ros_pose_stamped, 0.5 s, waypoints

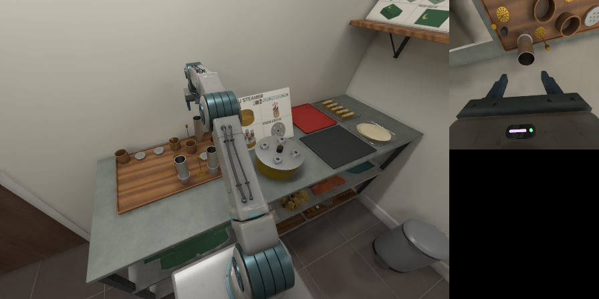R 808 -71 1058, 36 -5 -93, 13 99 0, 72. Base. Head -23 44. Camera -1 118 1545, 66 -28 -70, -39 -92 0
pose: {position: {x: 0.8079, y: -0.0707, z: 1.0582}, orientation: {x: 0.066, y: 0.981, z: -0.013, w: 0.183}}
gripper: {position: 0.0722}
base: {forward: 0.0000, left: 0.0000, turn_left: 0.000}
head: {pan: -0.403, tilt: 0.775}

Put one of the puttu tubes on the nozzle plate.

pose: {position: {x: 0.8171, y: -0.0643, z: 0.9924}, orientation: {x: 0.065, y: 0.980, z: -0.013, w: 0.188}}
base: {forward: -0.0001, left: 0.0000, turn_left: 0.000}
